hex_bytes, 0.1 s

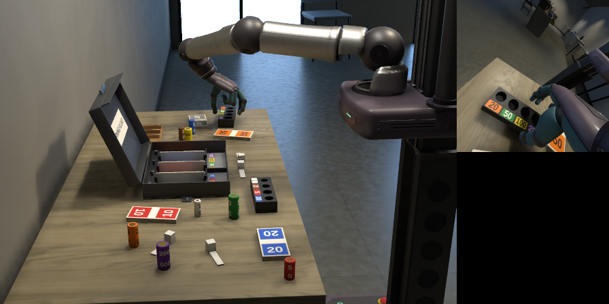R -12 623 1940, 1 100 0, 100 -1 -7, 66, tips 15 6 124, 24 87 126, 6 87 125, -10 41 66, -21 39 59. Base. Camera 671, -1 37 93, 100 1 0

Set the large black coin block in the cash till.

7F88028208127FE7ED83780084D8008007B38008007B3800800800800800800800800800800
